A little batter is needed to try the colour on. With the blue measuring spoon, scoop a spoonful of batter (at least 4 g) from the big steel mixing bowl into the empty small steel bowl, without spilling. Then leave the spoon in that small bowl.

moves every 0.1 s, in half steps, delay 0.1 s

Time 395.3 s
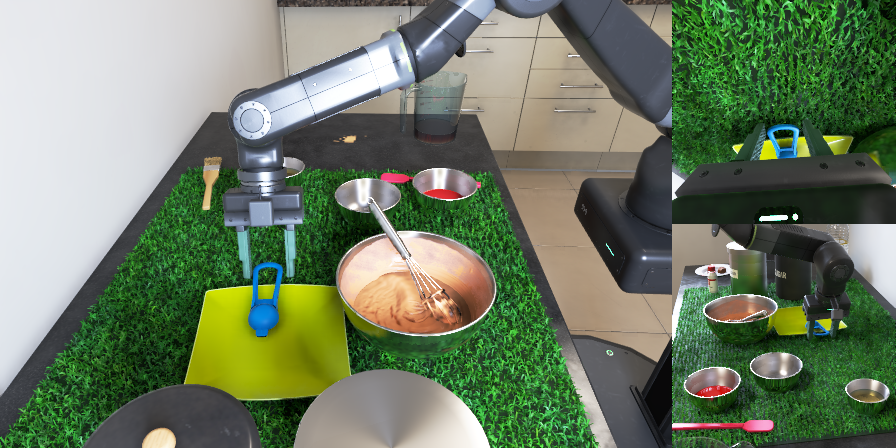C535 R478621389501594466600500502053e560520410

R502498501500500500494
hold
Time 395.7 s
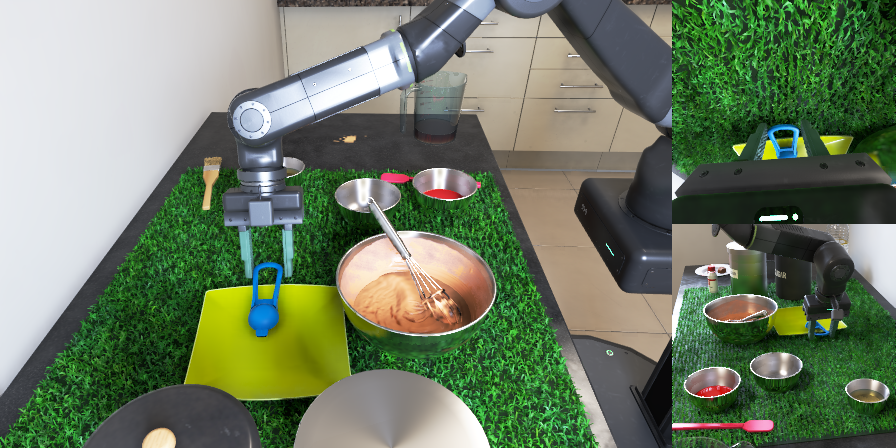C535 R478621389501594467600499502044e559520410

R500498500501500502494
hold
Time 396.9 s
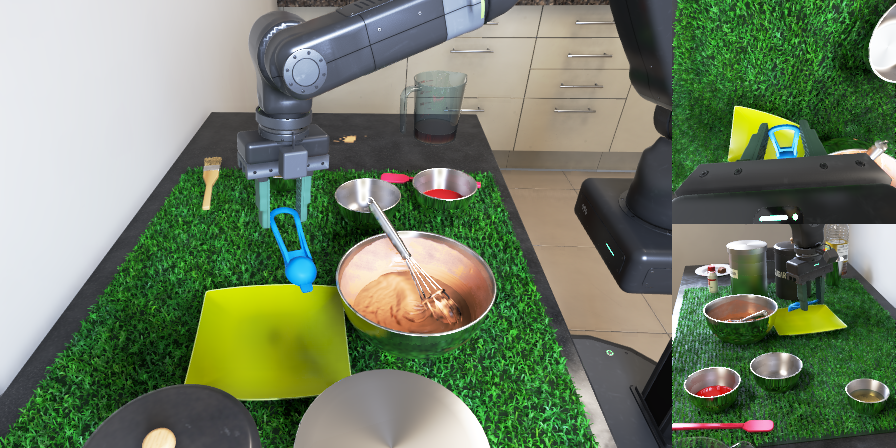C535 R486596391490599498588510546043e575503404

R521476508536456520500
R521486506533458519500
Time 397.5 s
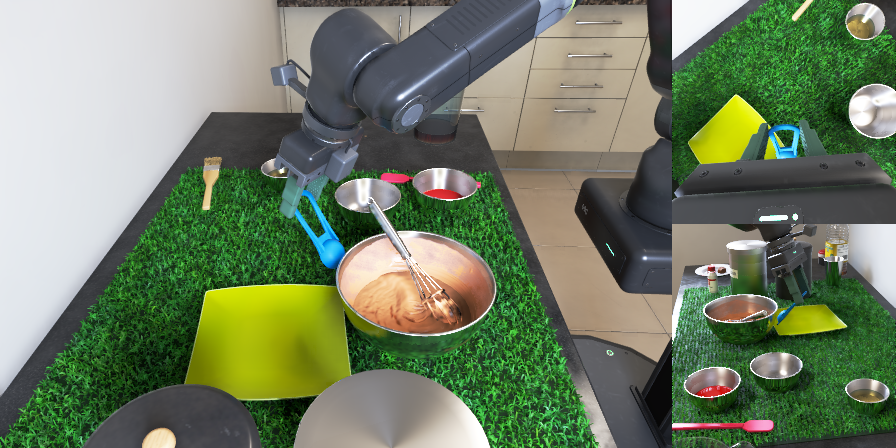C535 R491591393467592523558501581043e587493400

R503498503501498502500
hold
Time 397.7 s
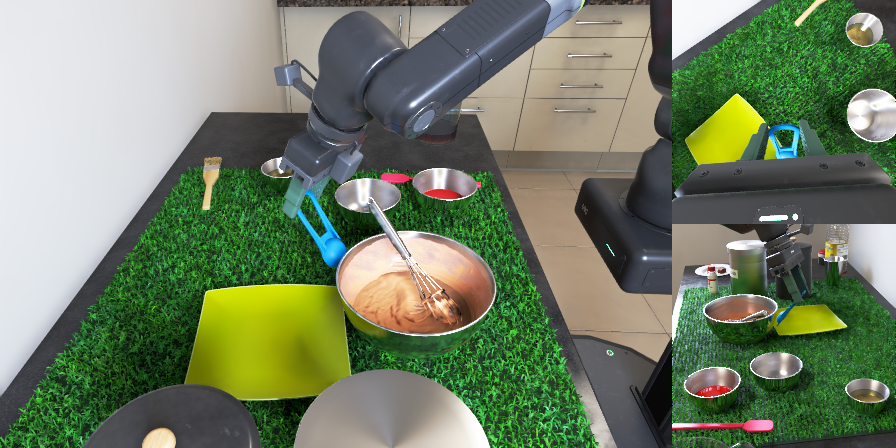C535 R491591393465591524556500583043e589492399

hold
R502498501500500500500
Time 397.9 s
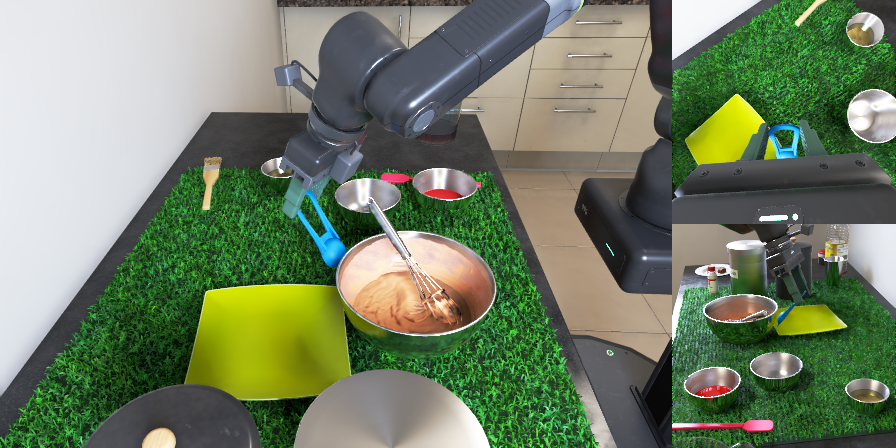C535 R491591393465591524556500583043e589492399

R502498501500500500509
R511498496
R525498486499500498500
R535492479
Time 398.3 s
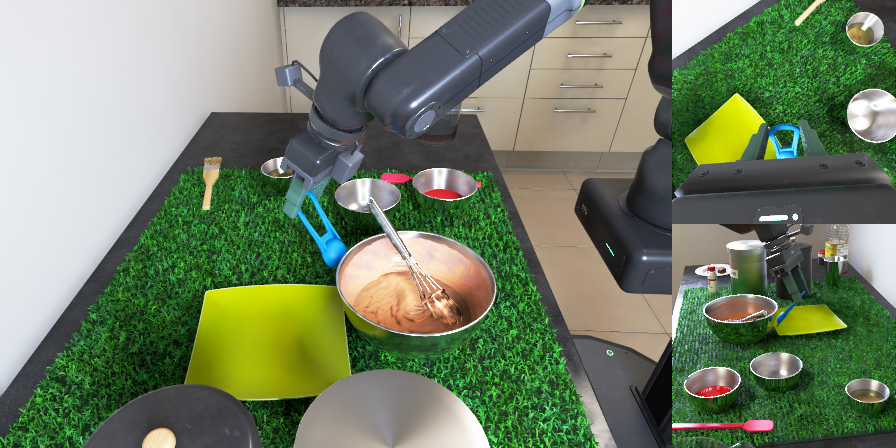C535 R492591392465591524556500583043e589492399

R540486475497500497500
R542480474496500495500
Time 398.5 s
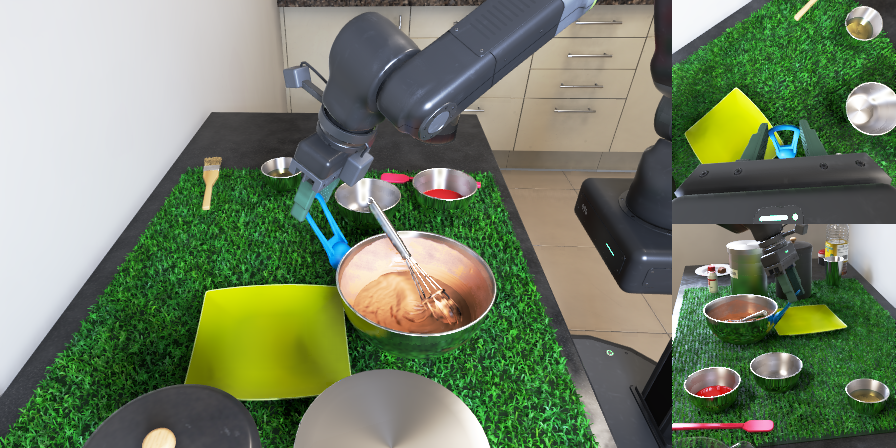C535 R495591390466591524556500583044e591490398

R542480474496500493509
R544482474496500493500
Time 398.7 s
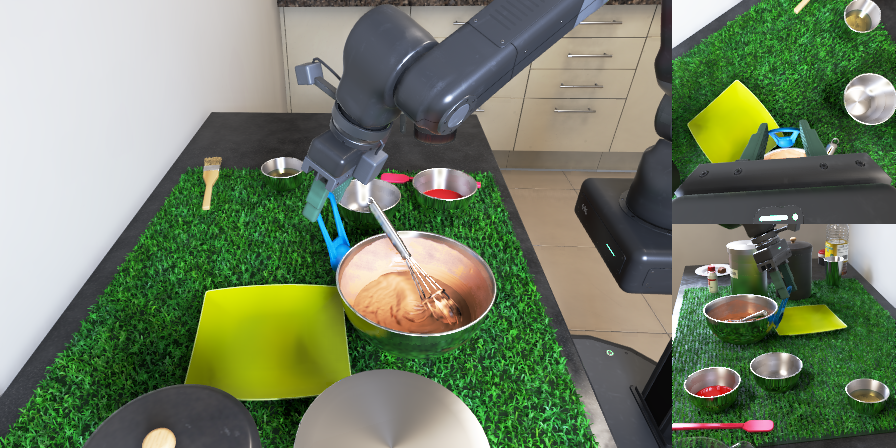C535 R500589387467592522556500583044e594488398

R544490474496500493500
R546498473496500493500
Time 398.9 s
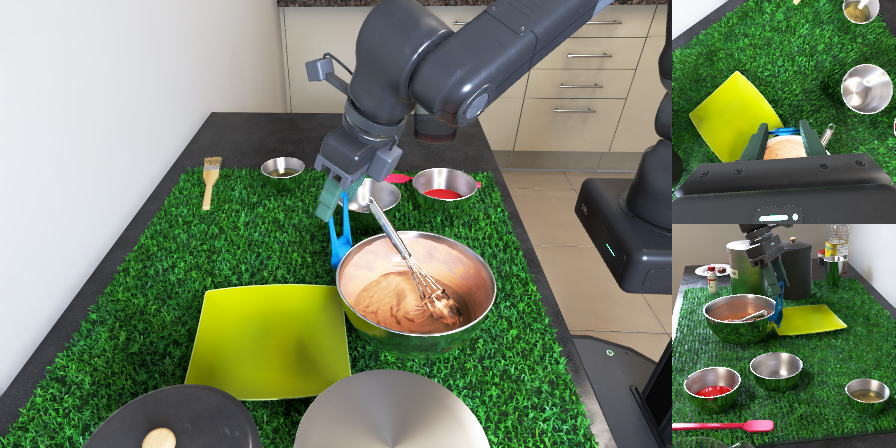C535 R504587384469593521556500583044e597487398

R544506474496500493500
R540512475496500493500
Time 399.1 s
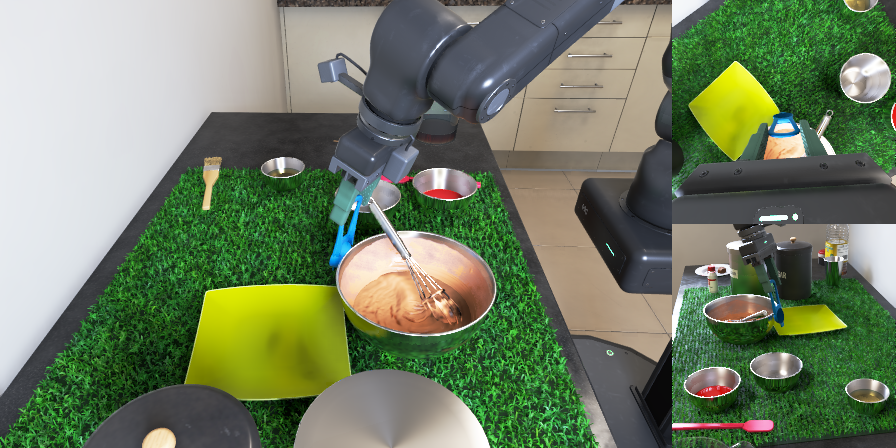C535 R509587381472594520556500583044e600485397

R535516479496500495500
R532518482496500495500
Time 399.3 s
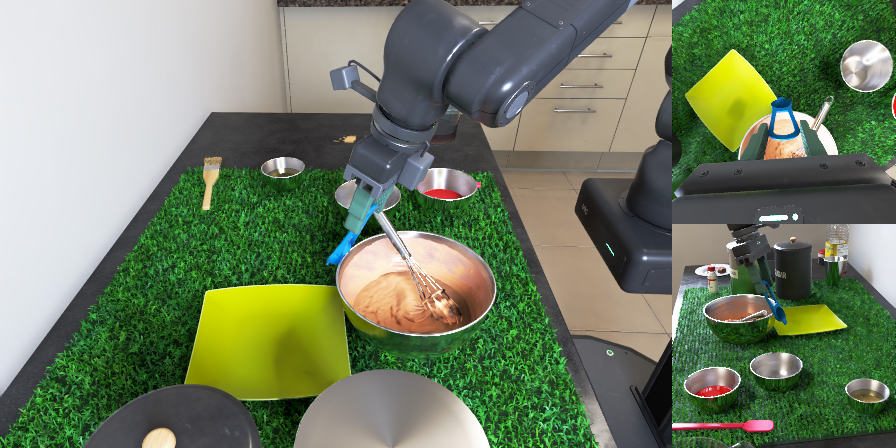C535 R513588378474595518556499583044e601485396

R528520483494500495500
R525524486494500495500
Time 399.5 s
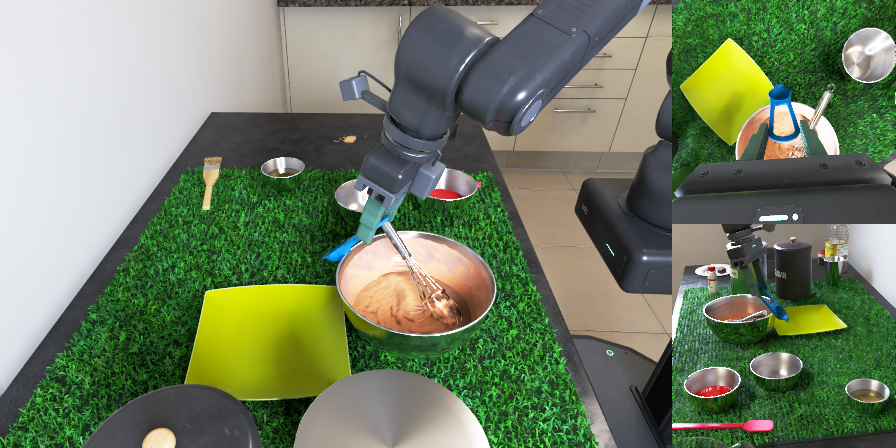C535 R517591375476596517556499583044e602485396

R522524489497500497500
R515516493
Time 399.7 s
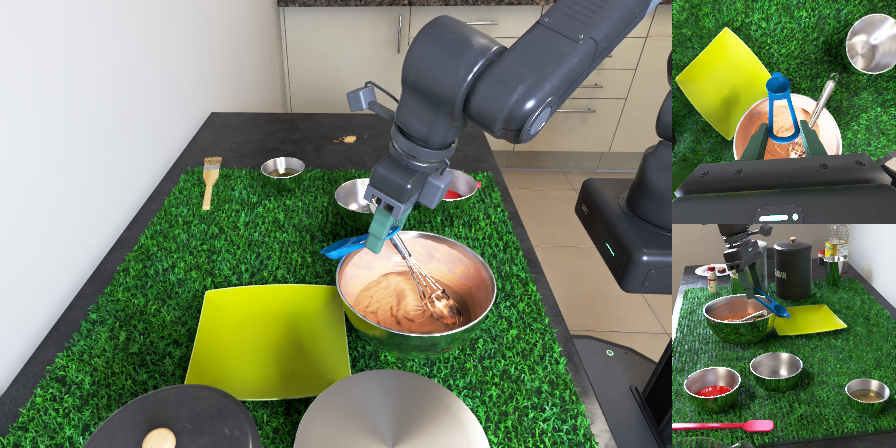C535 R519593374477596515556500583044e602485395

R508506498499500498500
hold
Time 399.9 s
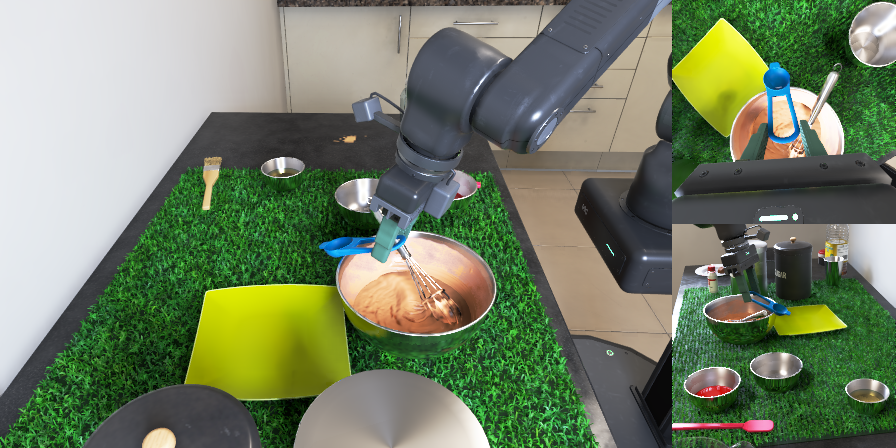C535 R521595373478596515556500583044e602485394

hold
hold
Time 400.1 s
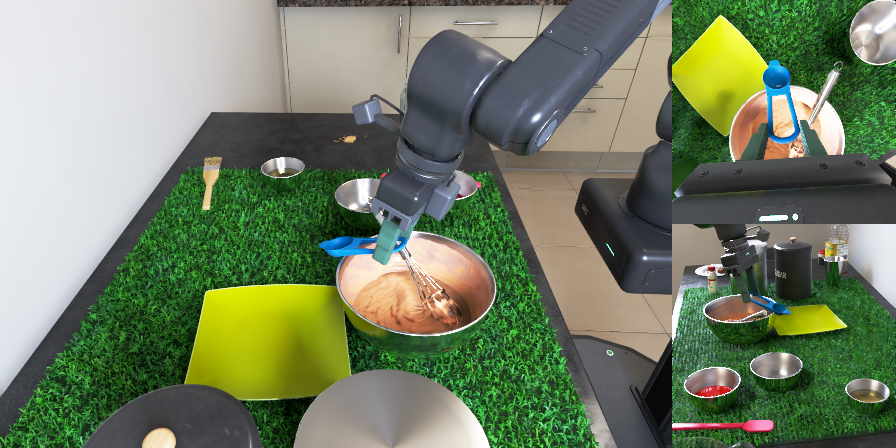C535 R521596372479597515556500583044e602485394

R502496501500502500504
R507482496498506501500
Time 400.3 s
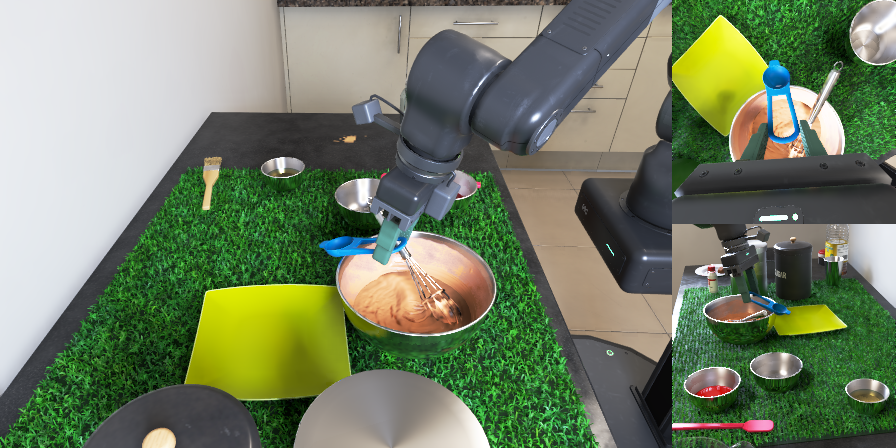C535 R521596372479597515556500583044e602485394

R512470486498512499500
R523474466492528494500
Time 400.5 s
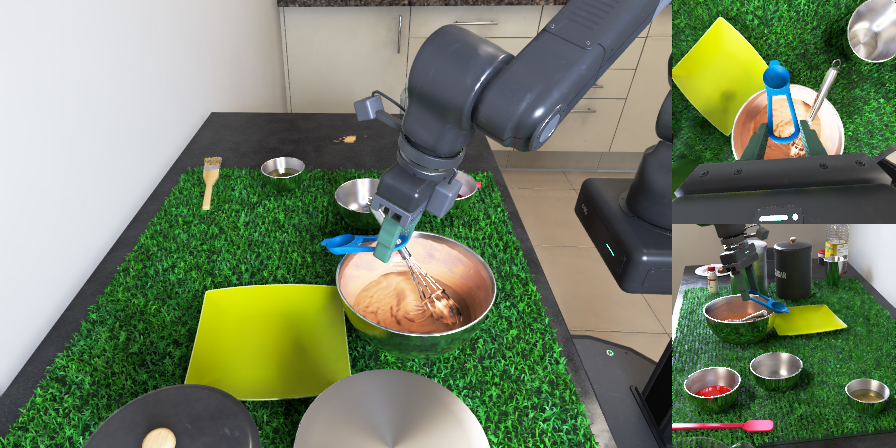C535 R522594371479597515559500581044e603485394

R534486446489544491500
R541492435486550490500
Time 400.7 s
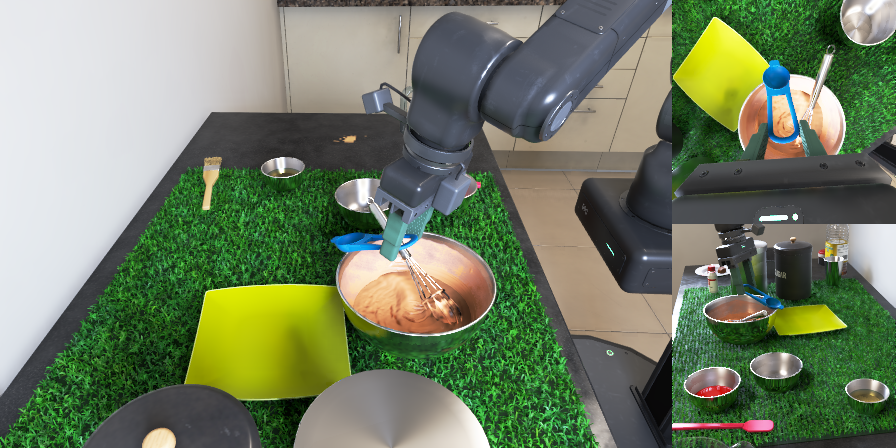C535 R524591367484598514569501573043e604485393

R539498438486550488500
R530522455481540485500
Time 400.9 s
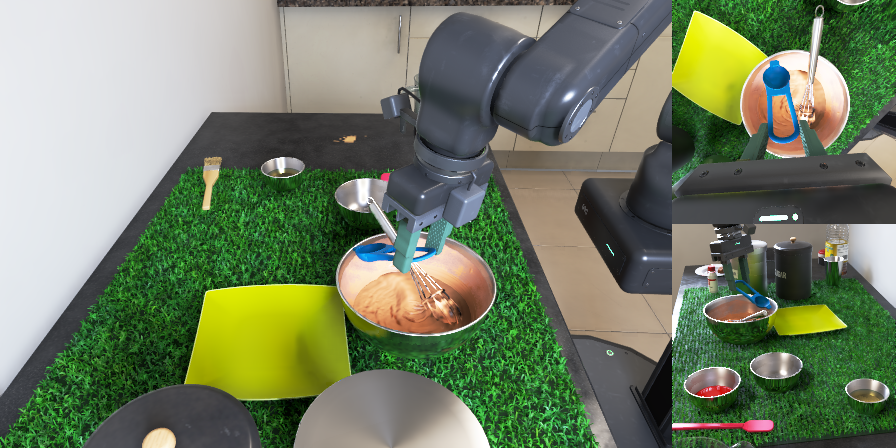C535 R529591359490599511581502558043e604485391

R519548473476526484500
R508556491480512489500
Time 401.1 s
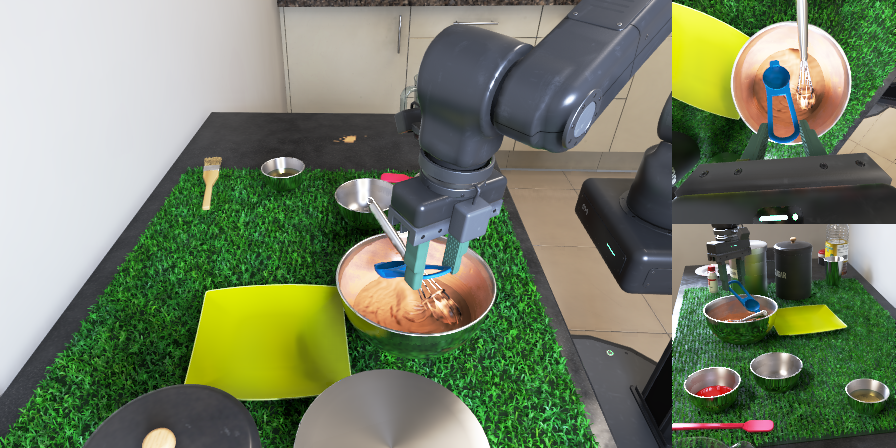C535 R531594355497600505589500546043e603487389

R502552501488504495500
R501544504
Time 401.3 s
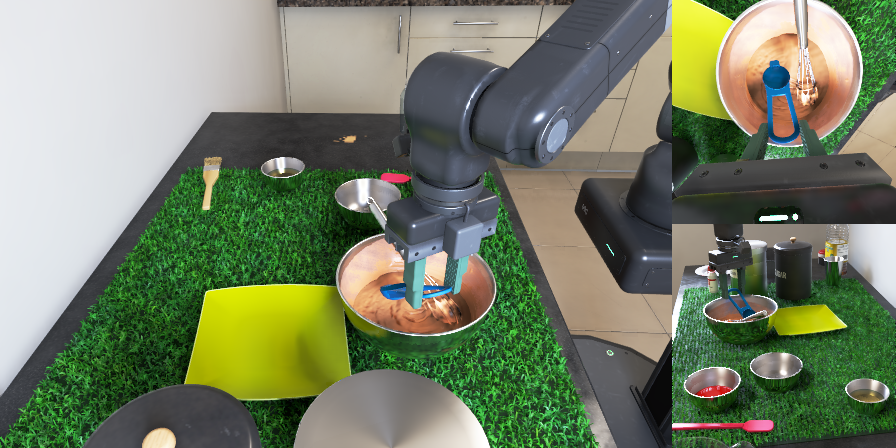C535 R532601354500600498590500543043e600488389

R501536504502500501500
R502526501507500502500
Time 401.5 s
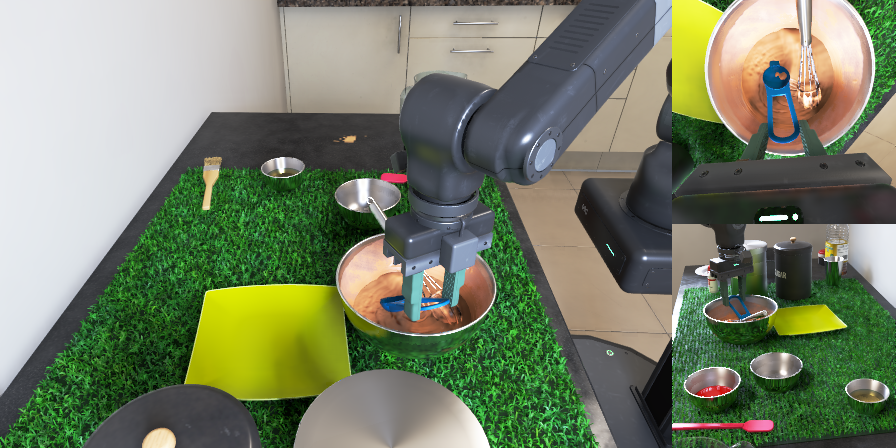C535 R532606354501600498590500543043e598490388

R502520501510500505500
R502518501510500505500
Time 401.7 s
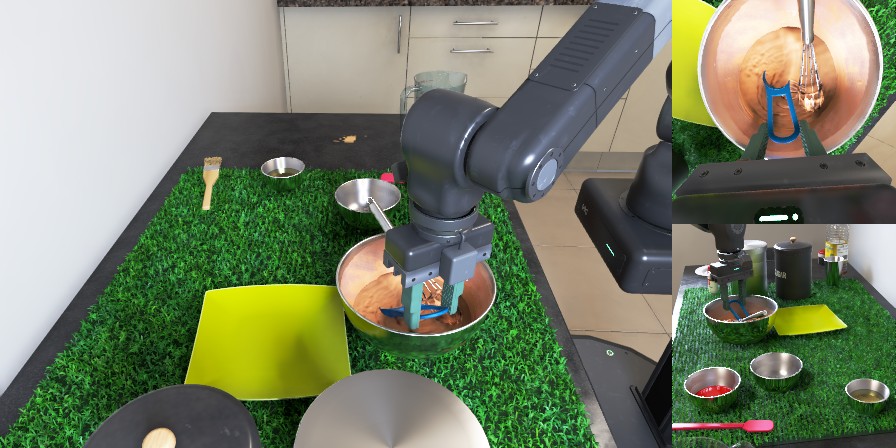C535 R532608354500600501590500543043e597492386

R502516501510500505500
R501508502
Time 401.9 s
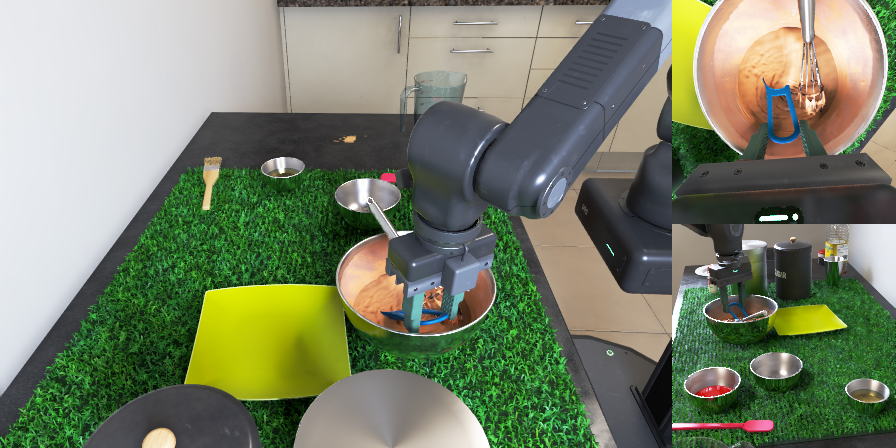C535 R532610354498600505590500543043e597493384

R501502502503500503500
R501502504510500505500
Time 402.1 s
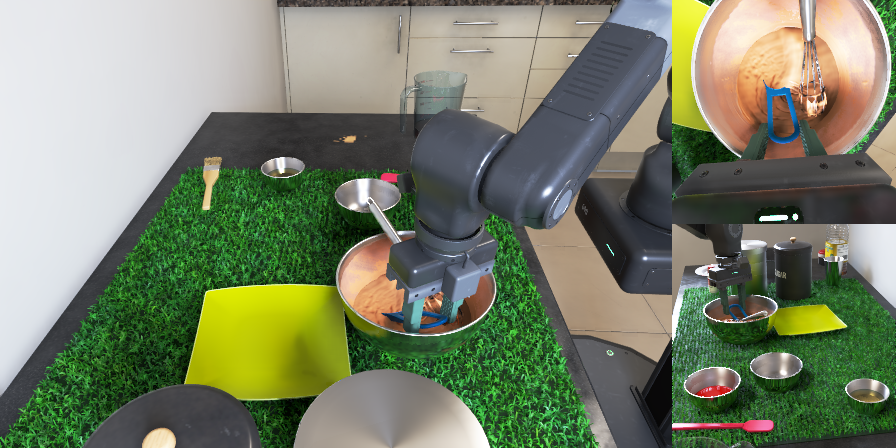C535 R531611354497600507590500543043e597493383

R500506506519500509500
R499506509527500513500
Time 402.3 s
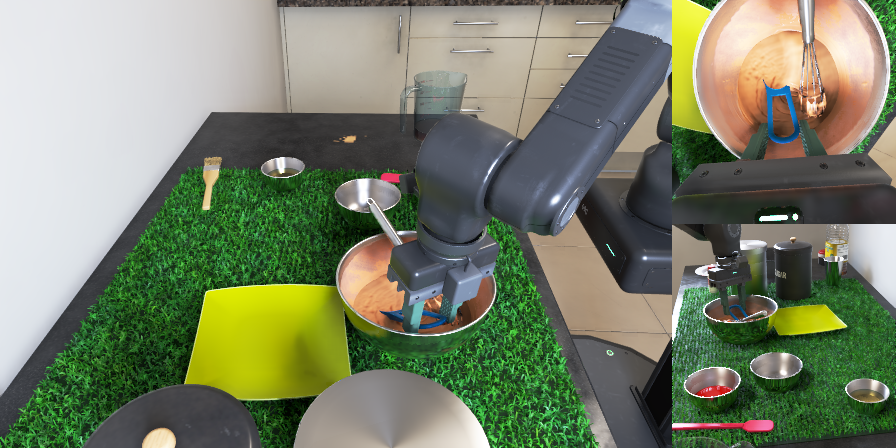C535 R531612355494599512590500543043e597494382

R497504511527500515500
R498498513527498515500
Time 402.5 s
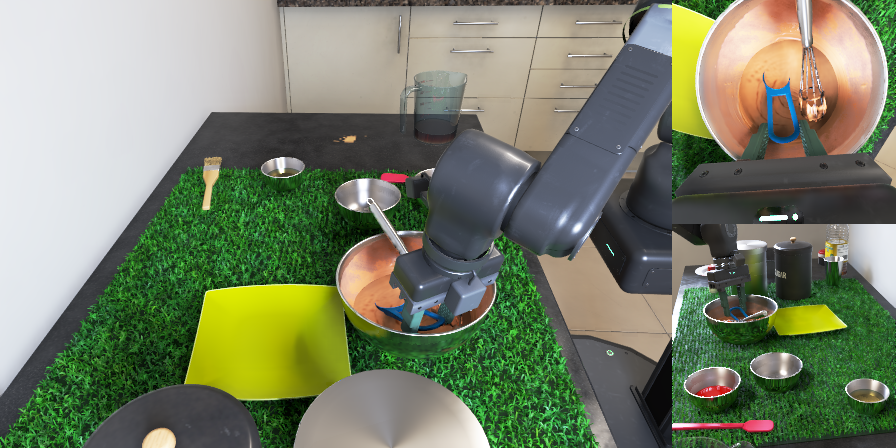C535 R531613355490597522590500543043e597495379

R496494514527500515500
R495488512527500513500
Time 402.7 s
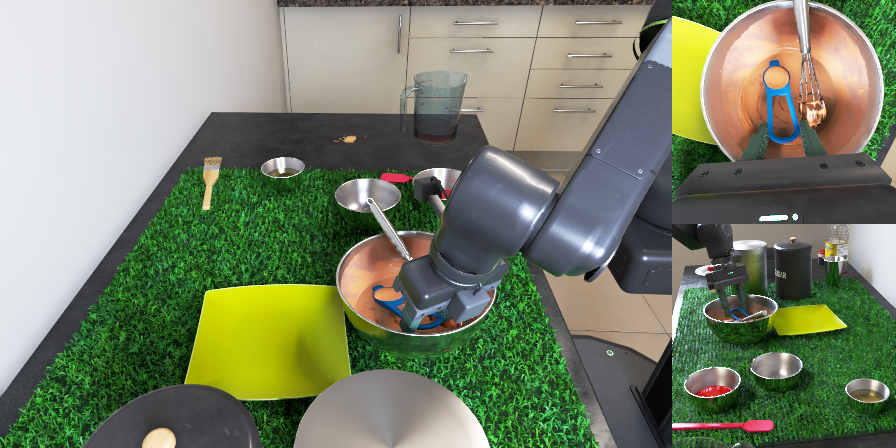C535 R530612357484594532590500544043e598497376

R495484512522500512500
R499488509512500507500
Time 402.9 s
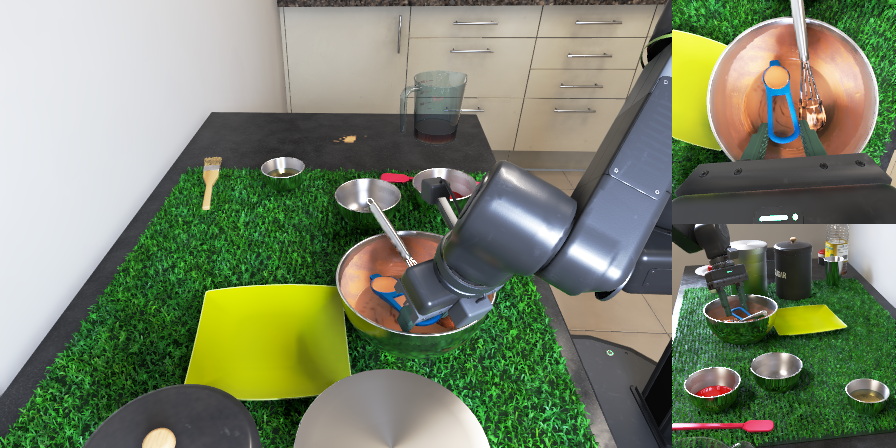C535 R530611358480589541590500544043e598498374

hold
hold
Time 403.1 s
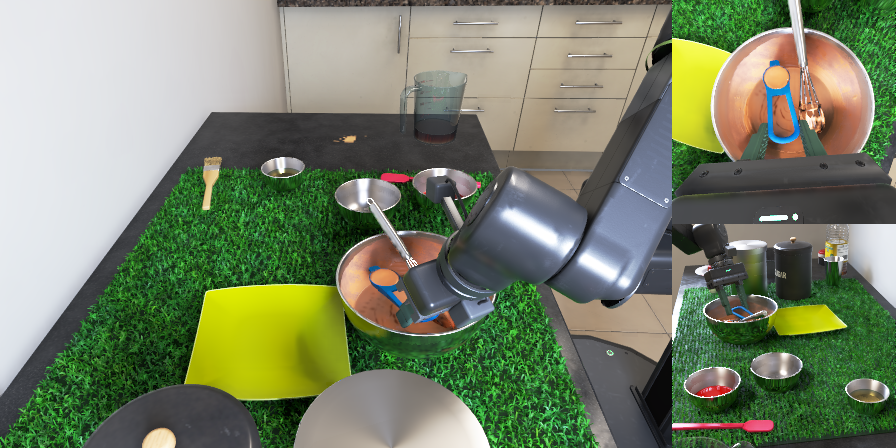C535 R530610359479587544590500543043e599499373

hold
hold
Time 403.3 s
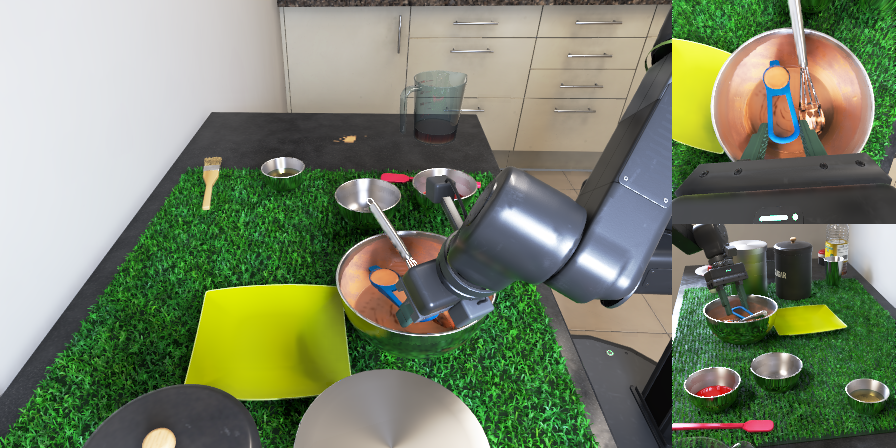C535 R530610359479587544590500543043e599499373

hold
hold
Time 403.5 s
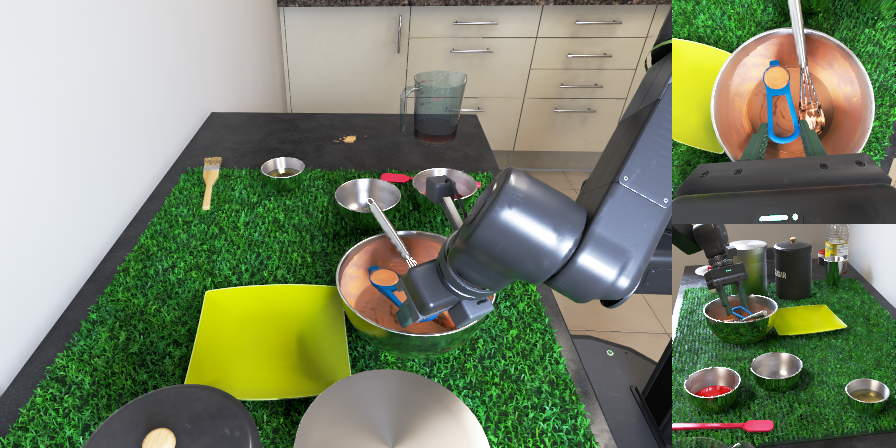C535 R530610359479587544590500543043e599499373

hold
hold
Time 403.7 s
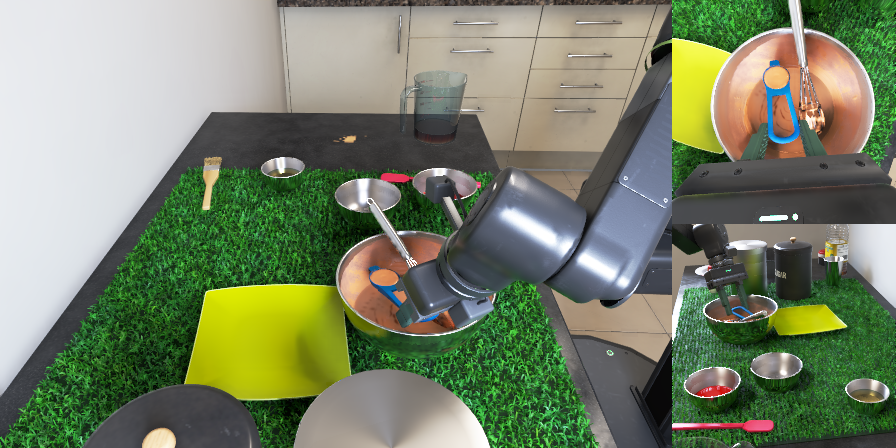C535 R530610359479587544590500543043e599499373

hold
hold
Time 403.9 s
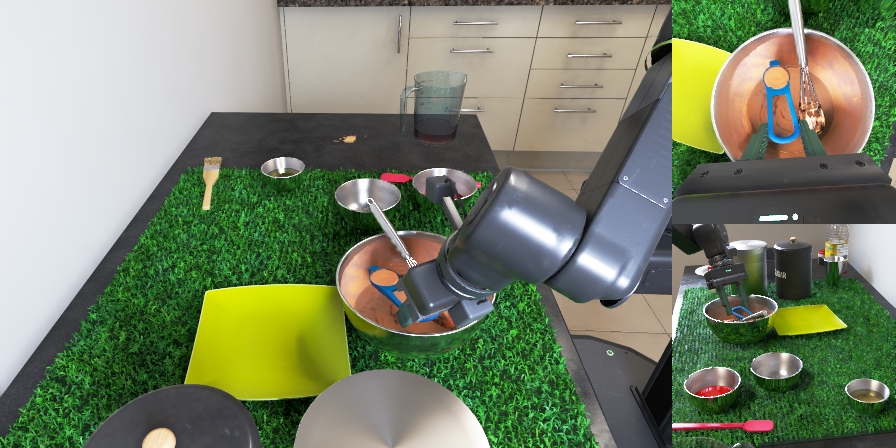C535 R530610359479587544590500543043e599499373

hold
R502478506501500502500
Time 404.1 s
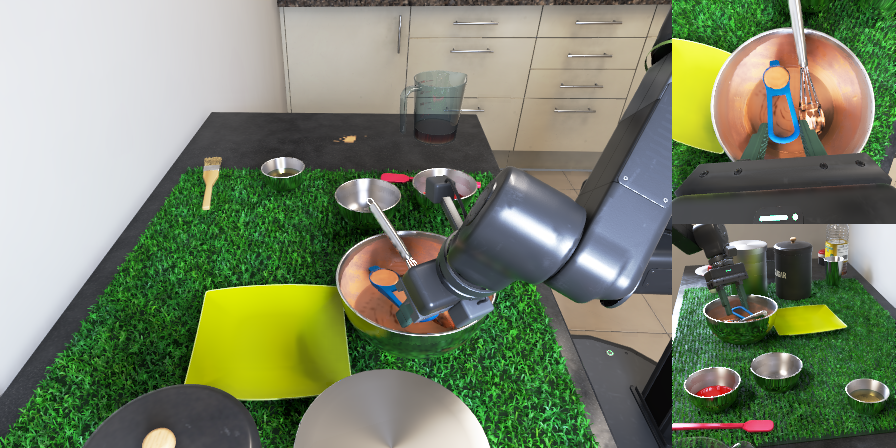C535 R530610359479587544590500543043e599499373

R503456510
R505436517502500501500
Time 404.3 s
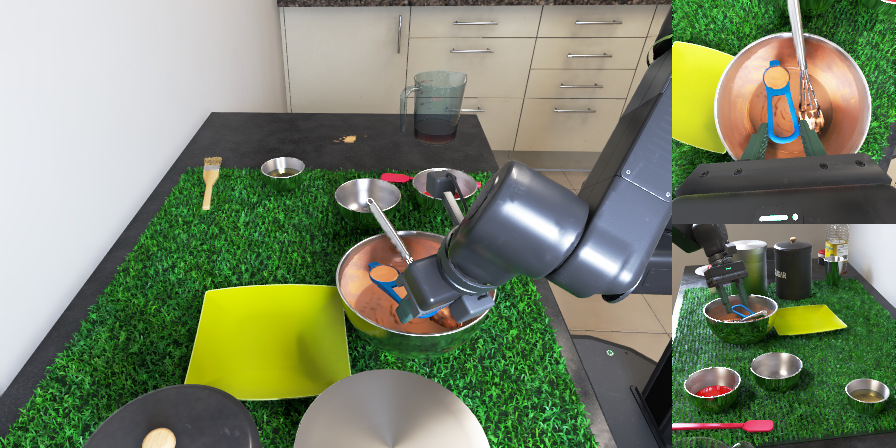C535 R529607359478587544590501543043e599498374

R508426527
R519438555
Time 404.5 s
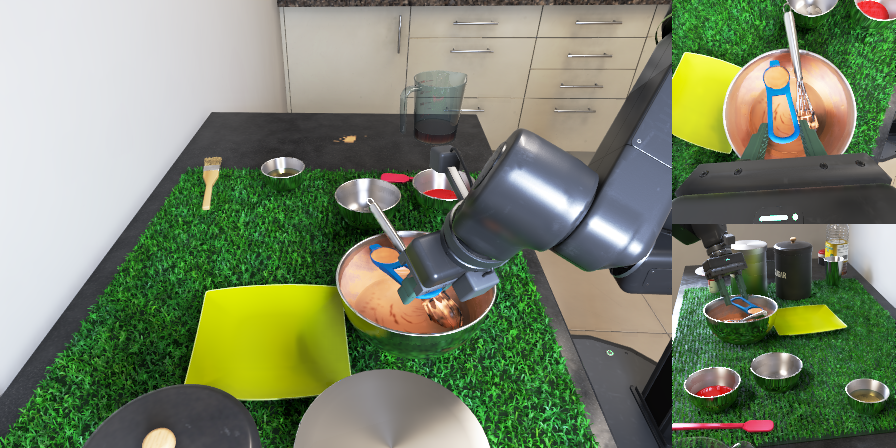C535 R530600361478587545590500544043e601495376

R532458582
R536474604
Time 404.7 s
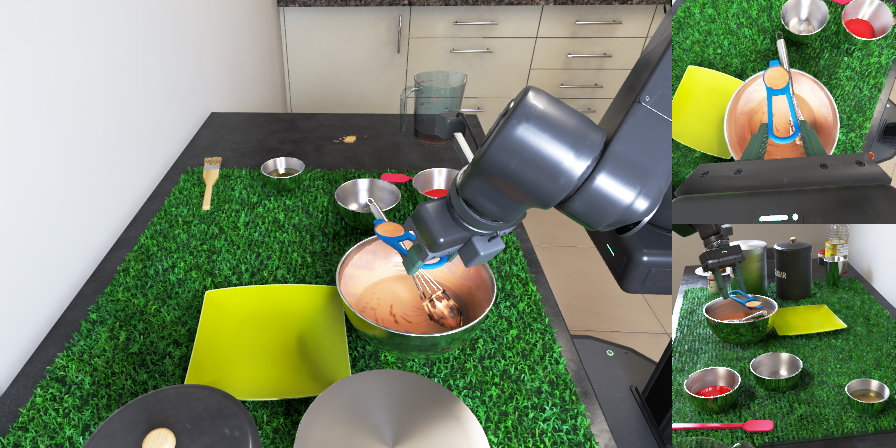C535 R532594368478587545590500543043e605490381

R533484613502500499500
R519494617
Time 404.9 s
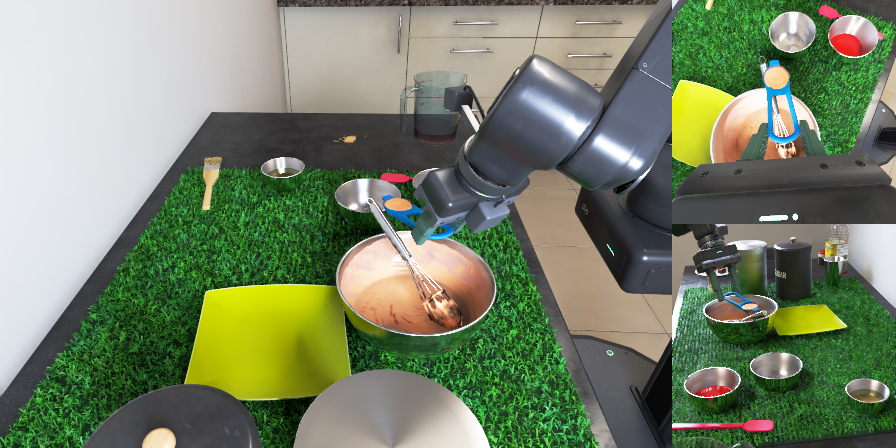C535 R536592379478587545590500544043e609484389

R505502618
R487516607500500500500
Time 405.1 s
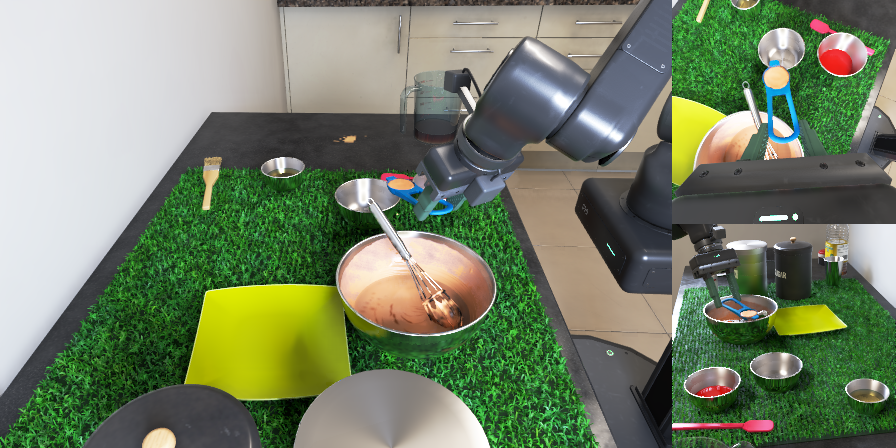C535 R538592392478587545590500544043e611481395

R474530592498500499500
R466540573498500499500
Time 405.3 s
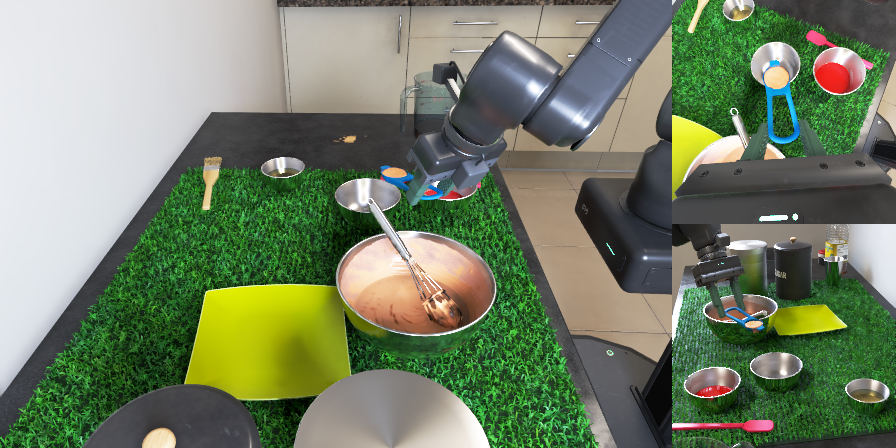C535 R536594403479587544590500544043e610479400

R464542559498500499500
R469536543
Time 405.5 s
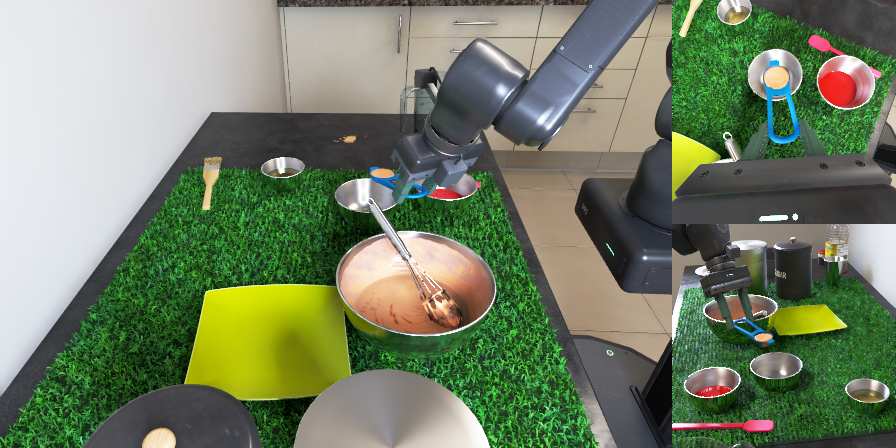C535 R532599411479588543590500543043e605481403

R480524529498500501500
R492512515
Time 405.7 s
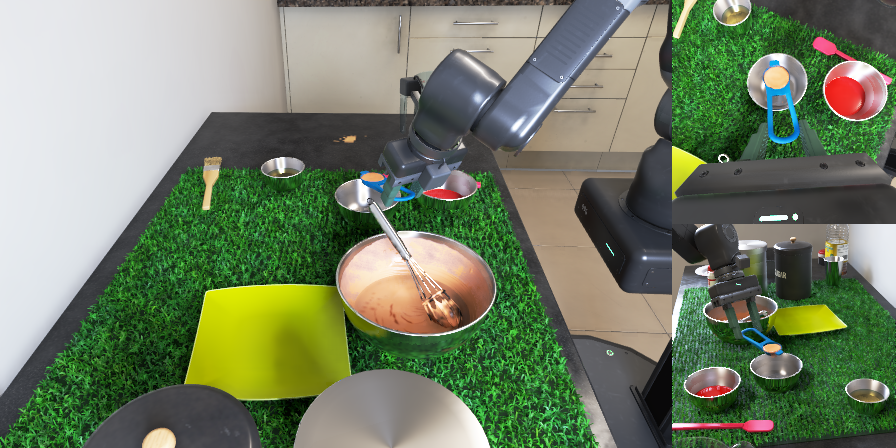C535 R528603415480588543590499544043e600483404

hold
hold
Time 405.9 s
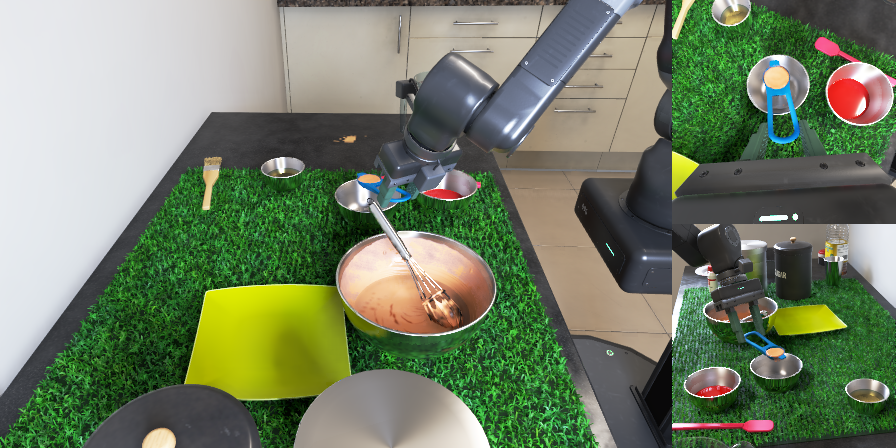C535 R528604416480588542590500544043e599484405

hold
hold
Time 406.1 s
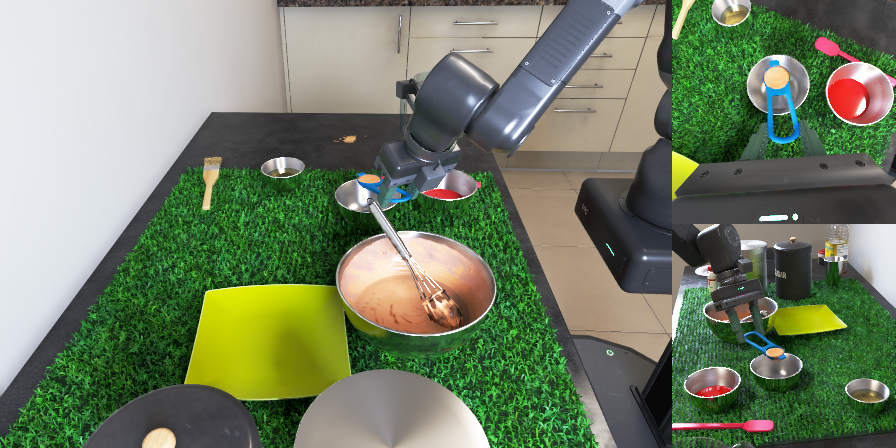C535 R528604416479588542590500544043e599484405

hold
hold
